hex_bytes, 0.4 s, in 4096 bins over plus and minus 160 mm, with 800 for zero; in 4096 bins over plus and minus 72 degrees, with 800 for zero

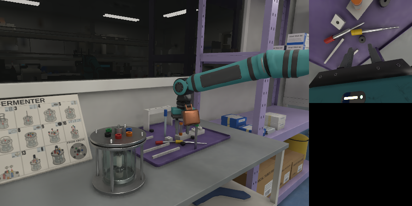R 143 331 997, 0 100 0, 99 0 11, 43. Base. Camera 1212, 0 19 98, 100 -2 0

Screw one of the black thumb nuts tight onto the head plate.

82181E8578008008009CC800800800
